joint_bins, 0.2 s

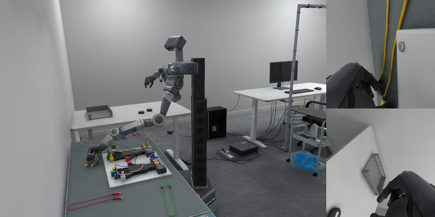R joints 95 43 -38 136 50 -104 -41, 321 -446 1074, 20 -61 -77, 95 31 0, 11, tips 16 28 125, 15 65 126, 6 43 74, -10 41 66, -21 39 60. L joints 43 41 -40 40 -30 -26 1, 620 572 771, 7 79 -61, -100 6 -3, 7, tips 14 -31 124, 15 -62 125, 6 -43 74, -10 -40 66, -21 -39 60. Torso joints 580. Base. Camera 152 1898 1451, 1 -97 -25, -100 0 -4

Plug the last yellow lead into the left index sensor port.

128 128 128 128 128 128 128 28 128 128 128 128 128 128 128 128 128 128 128 128 128 128 128 128 128 128 128 127 128 129 6 128 123 127 128 132 128 128 128 128 128 128 128 128 128 128 128 128 128 128
